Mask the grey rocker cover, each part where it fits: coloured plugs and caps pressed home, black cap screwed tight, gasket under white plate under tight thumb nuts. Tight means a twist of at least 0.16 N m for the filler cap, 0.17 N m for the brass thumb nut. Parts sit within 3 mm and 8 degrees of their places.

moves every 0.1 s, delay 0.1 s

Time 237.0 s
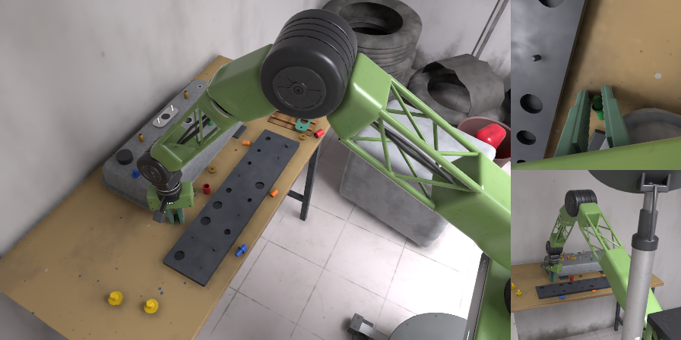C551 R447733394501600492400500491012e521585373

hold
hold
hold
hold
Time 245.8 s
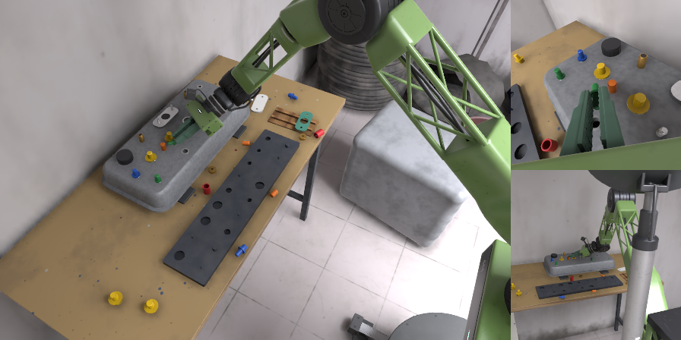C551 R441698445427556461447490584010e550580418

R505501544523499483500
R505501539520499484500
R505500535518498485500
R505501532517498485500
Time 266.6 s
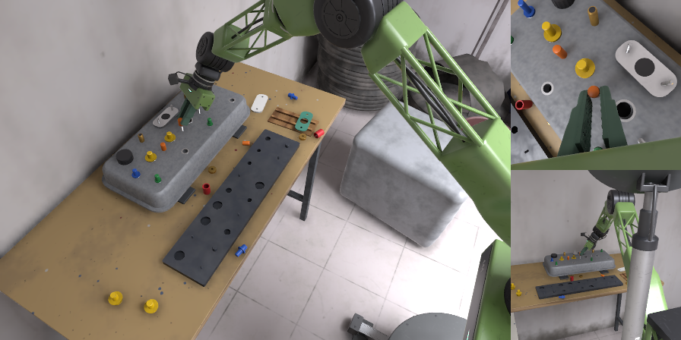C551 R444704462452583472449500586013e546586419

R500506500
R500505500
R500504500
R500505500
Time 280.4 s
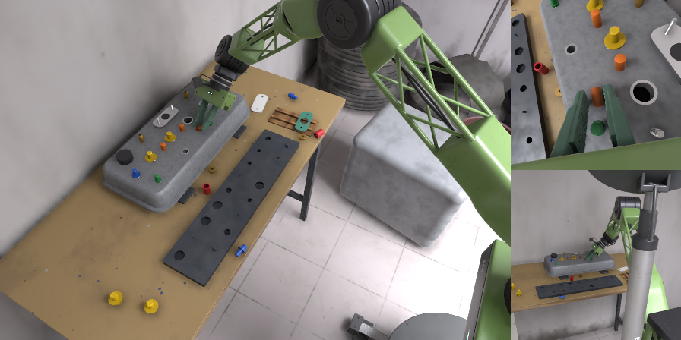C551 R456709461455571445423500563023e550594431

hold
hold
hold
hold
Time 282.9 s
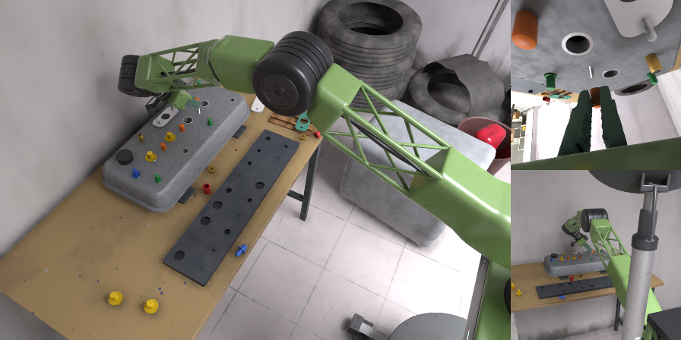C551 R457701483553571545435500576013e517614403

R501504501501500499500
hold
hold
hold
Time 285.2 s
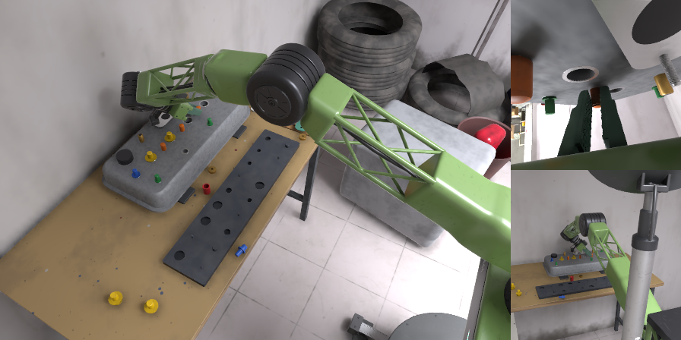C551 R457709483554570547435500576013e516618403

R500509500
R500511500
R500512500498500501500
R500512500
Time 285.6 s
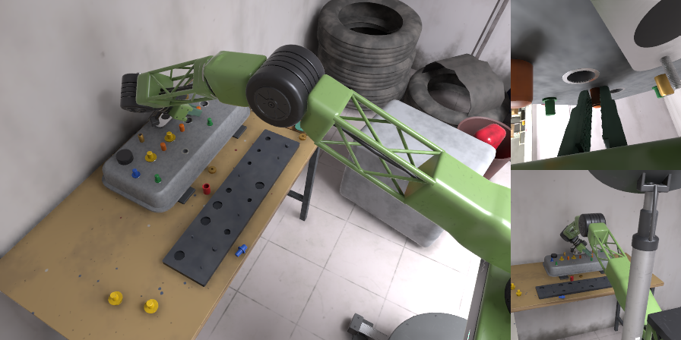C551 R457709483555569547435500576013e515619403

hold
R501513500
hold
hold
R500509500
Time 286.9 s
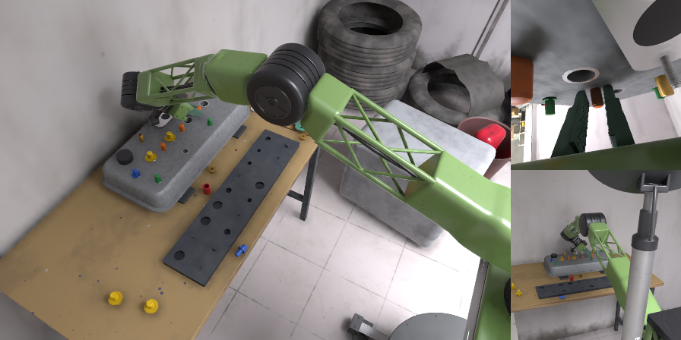C551 R457709483554570546435500576023e516618403

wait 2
R500495500
R500487499501500500500
R501476495501499500500
R501471487501497499500
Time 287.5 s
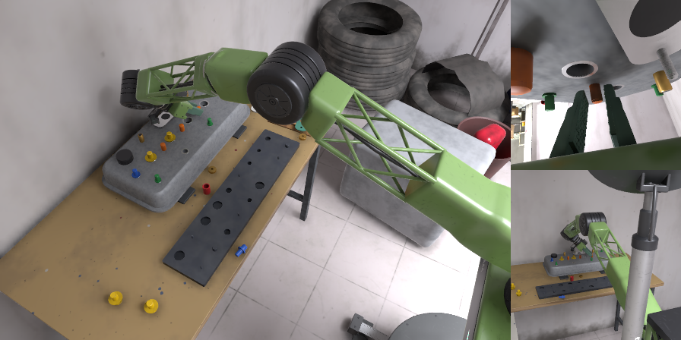C551 R457706483554570547435500576023e517614402

R503477470502495499500
R504490453502492499504
R504498445503490499500
R505503445503489499505
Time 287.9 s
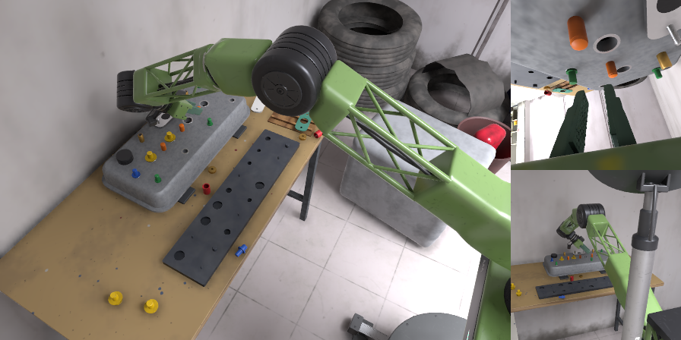C551 R459698468550568554428499569027e519598389

R505506445503489498500
R505505445504488498500
R503505445504487497500
R504505445504488497500
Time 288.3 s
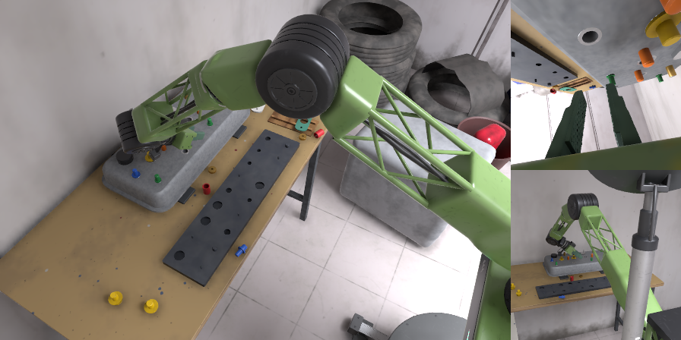C551 R461700445541563566416497555029e519586372

R504505445504488497500
R504507446505488497500
R503513448505489497500
R504521454504490497500
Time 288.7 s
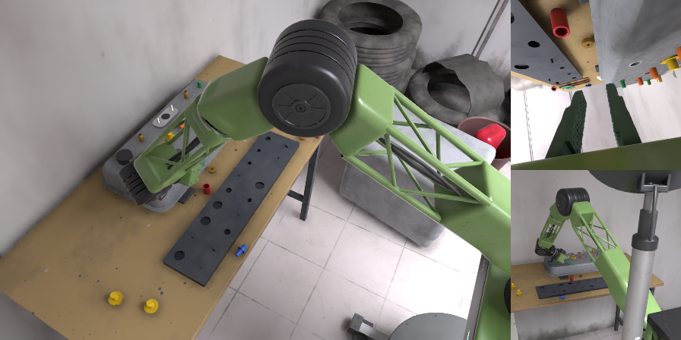C551 R462703422530556577408497538029e518581354

R502531472503492497500
R501537491503494497500
R501535505502495498500
R502525511502497499500
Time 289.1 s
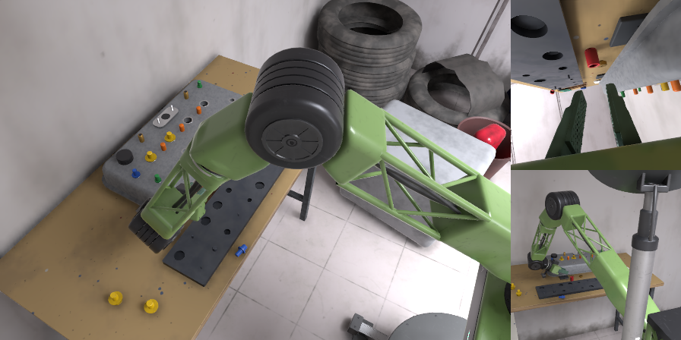C551 R463716412524551583404500527029e512589350

R503514512501498500500
R502509509
R501502504
R500501501
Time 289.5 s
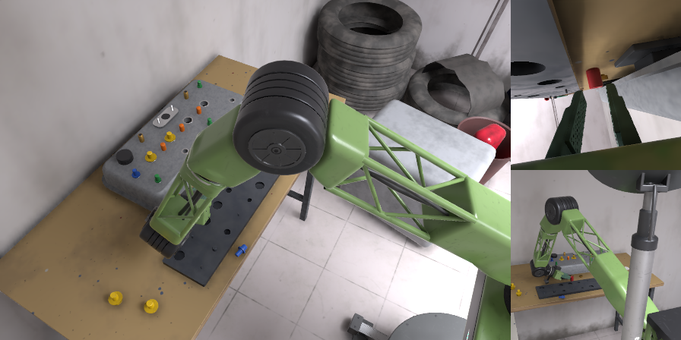C551 R464722416522550584403500525029e511592352

hold
hold
R501503506
R503507512
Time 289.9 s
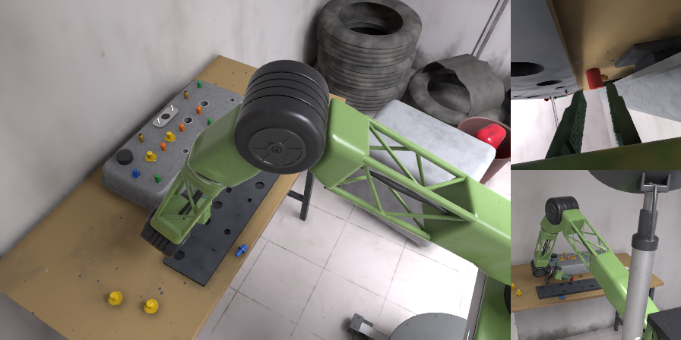C551 R464722416521550584403500525029e510593353

R504509515
R504508513
R503506510
R502504507
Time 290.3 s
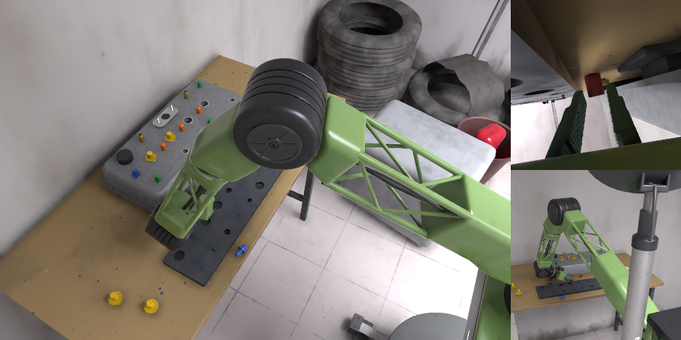C551 R466726422522550584403500525029e510595357

R501502504
hold
hold
R500500500500500500471
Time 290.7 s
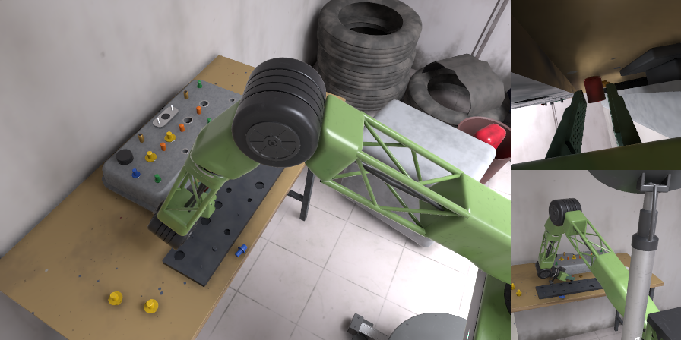C551 R466726424522550584403500525029e510595358

hold
hold
hold
hold
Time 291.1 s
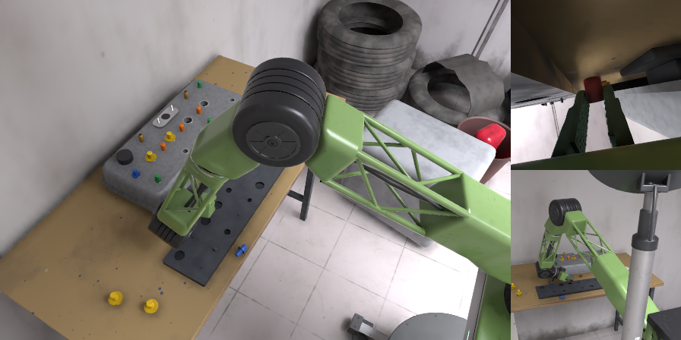C551 R466726424522550584403500525021e510595358

hold
hold
hold
R500495500
R500488500499500501500
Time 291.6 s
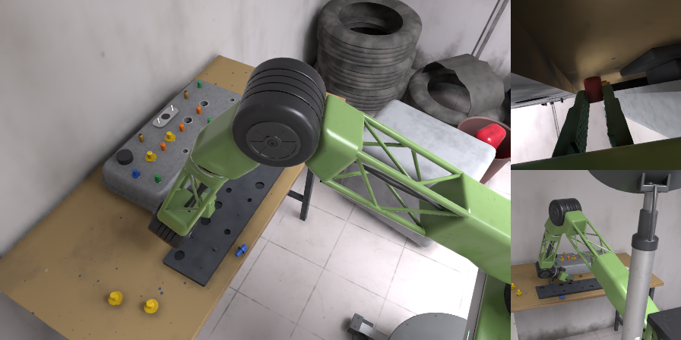C551 R466726424522550584403500525020e510595358

R499480500492500506500
R496475500484501512500
R494473500477502517500
R491476499473503519500
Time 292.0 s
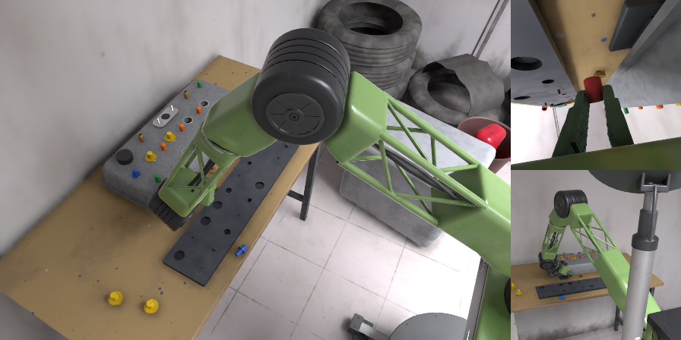C551 R465716424514568572404490527020e521579361

R490480501473503517500
R489484502475503515500
R488489503478503513500
R489490504480503511500
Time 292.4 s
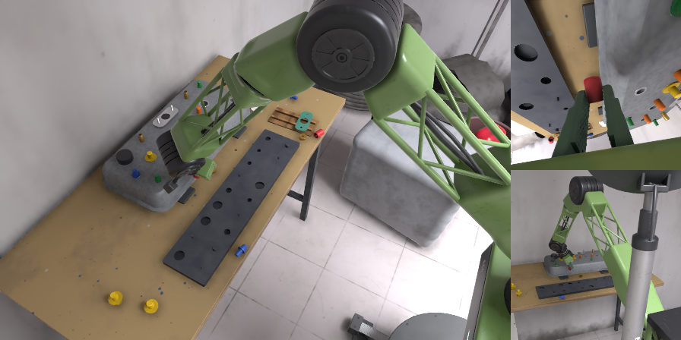C551 R460709424498590543409481537020e534566370

R489492504481503510500
R489494504482503509500
R489496505483503508500
R489498505483503507500
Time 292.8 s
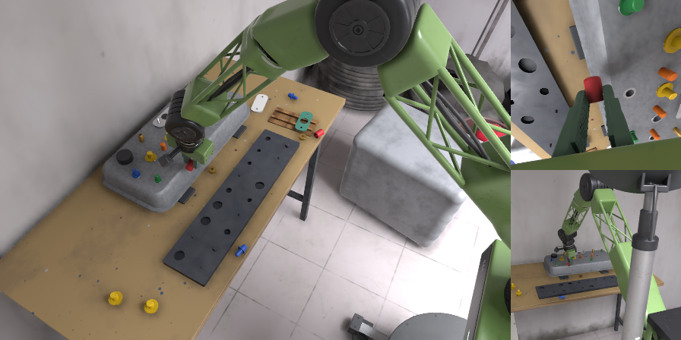C551 R456706426488597519414480547020e540565379

R488498506482503506500
R488498507481504506500
R486498507480504507500
R484499509478504507500
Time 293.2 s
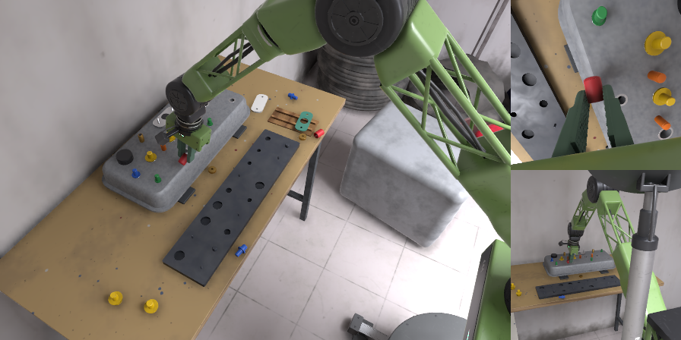C551 R450704429479598494418486556020e541569390

R482501511476504507500
R482506511477503506500
R485510509481503505500
R491512505488502503500
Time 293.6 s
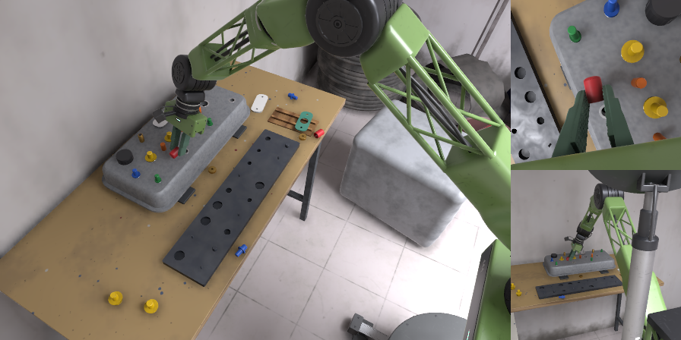C551 R443706434470589466422498563020e539580404

R497511501494501502500
R500506499
hold
hold
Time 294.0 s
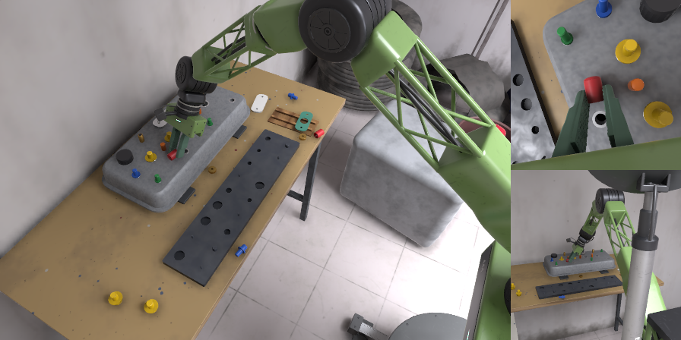C551 R442709434468587462423500564020e538584407

R500501500
hold
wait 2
R500502500
R500505500
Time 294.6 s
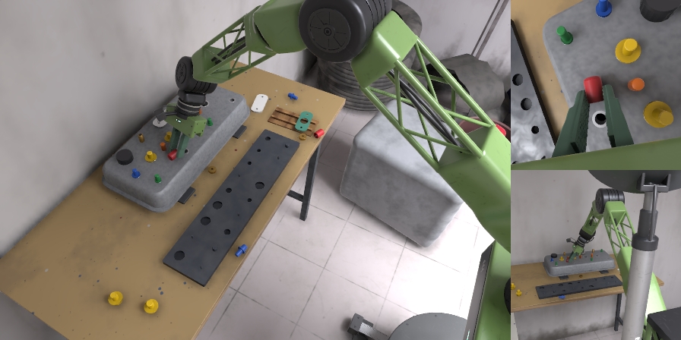C551 R442709434468587462423500564020e538584407

R500506500499500500500
R500504500
R500503501
R500500500
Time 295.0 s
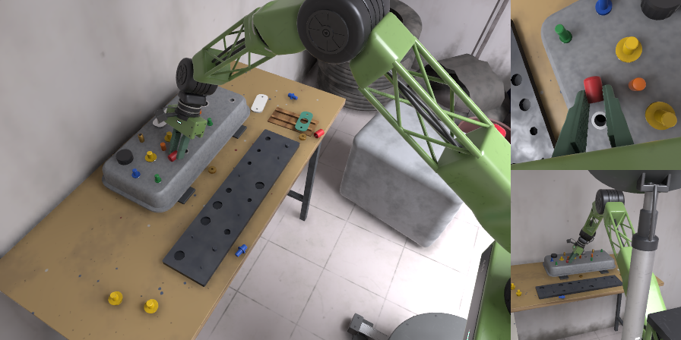C551 R442710434468586461423500564020e538585407

hold
hold
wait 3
R500500501500500500510
hold
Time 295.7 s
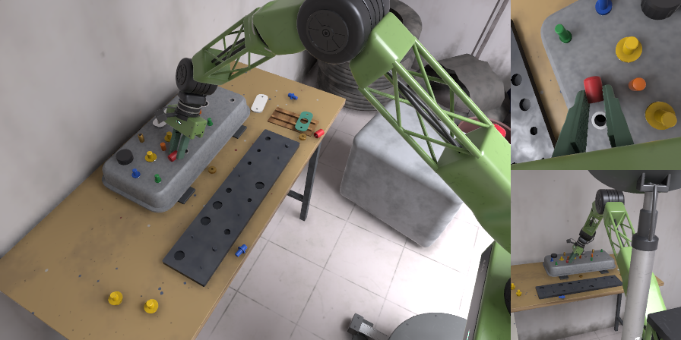C551 R442710434468586461423500564023e538585407

hold
hold
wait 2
R500494500
R500487500501499499500
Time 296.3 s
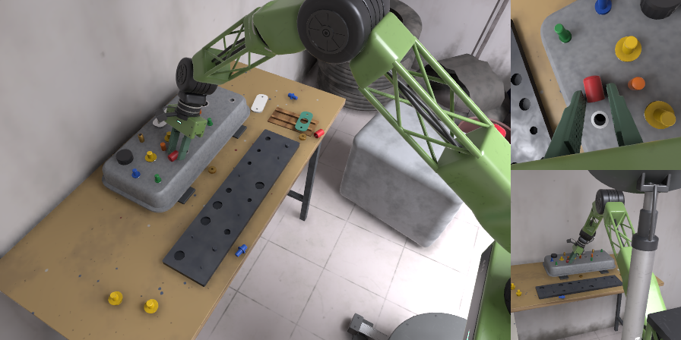C551 R442710434468586461423500564030e538584407

R500481500505499496500
R500480499510500492500
R499484498515500488500
R498492497519500484500
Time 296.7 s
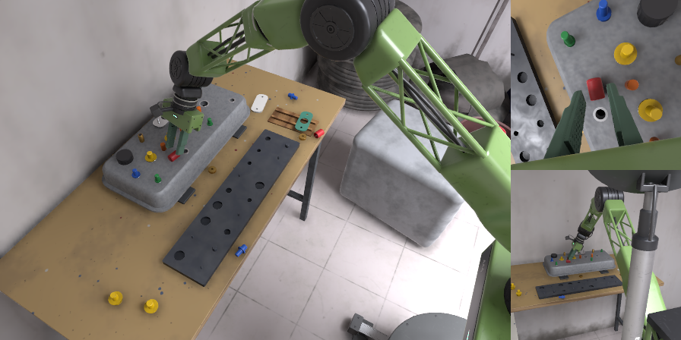C551 R442702434476592470423500563030e538579400

R497498497521500483500
R498498497522500482500
R498499498523500482500
R497501498524500481500
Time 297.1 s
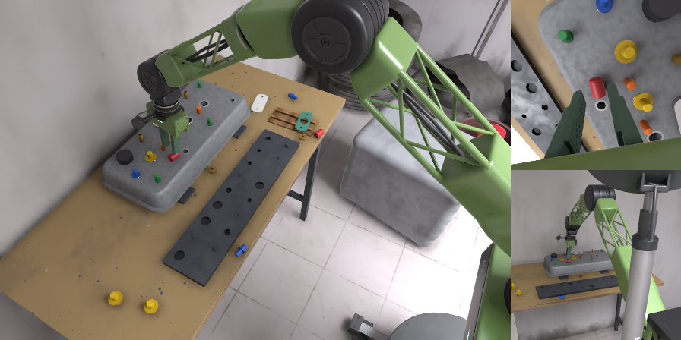C551 R442701433500600499423500563030e530580387

R497500497525500480500
R497499497525500480500
R497499496524500481500
R498502497520500484500
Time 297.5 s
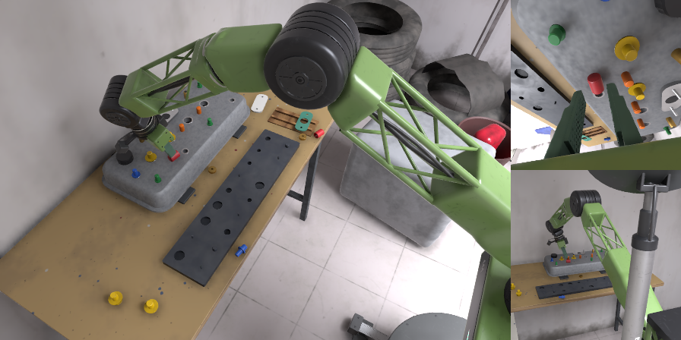C551 R440700432526591533423500563030e518590375

R499504498515500487500
R501505500510500491500
R502505501506500495500
hold
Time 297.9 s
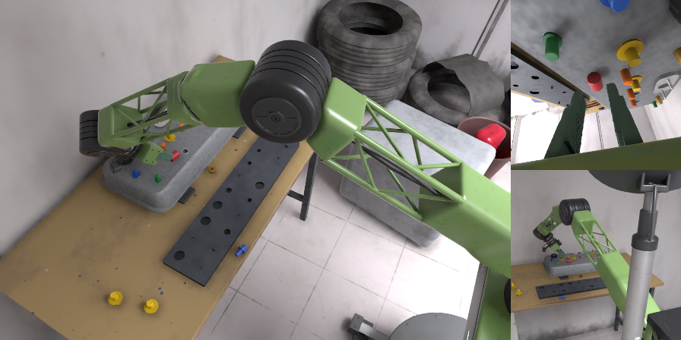C551 R440702431540577549423500563030e512598370

hold
R503507504
R506512508
R507515510
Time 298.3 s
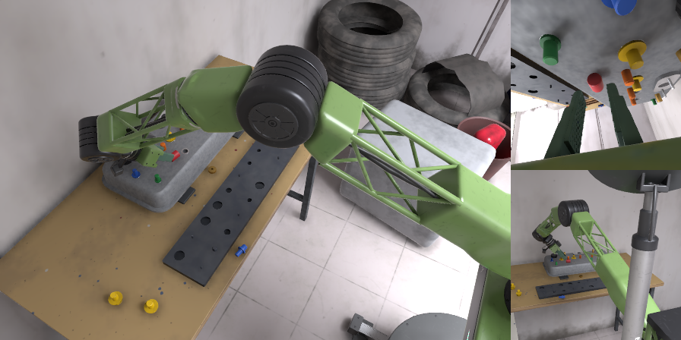C551 R441704433541576550423500563030e512599372

R507513508
R506510506
R504507505
hold
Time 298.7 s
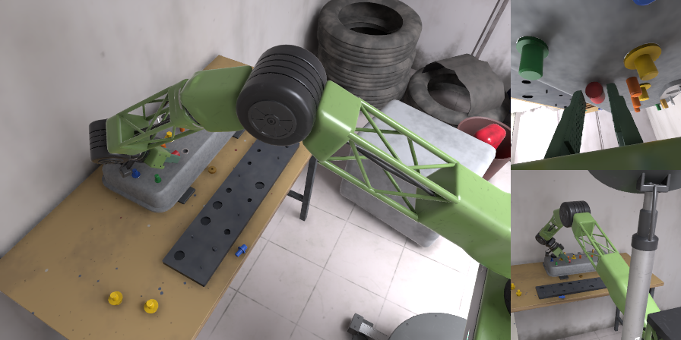C551 R444709436541576550423500563030e512600374

hold
R500499500500500500470
hold
hold
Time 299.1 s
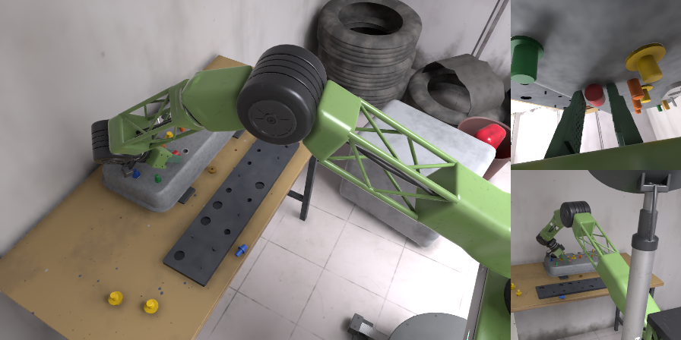C551 R444709436541576550423500563024e512600374

hold
hold
hold
hold
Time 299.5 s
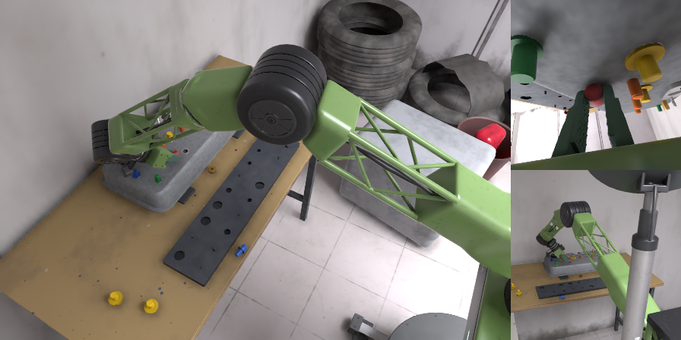C551 R444709436541577550423500563020e512600374

hold
R500494500
R499487501499500502500
R496480501492500508500
R492477501485500515500
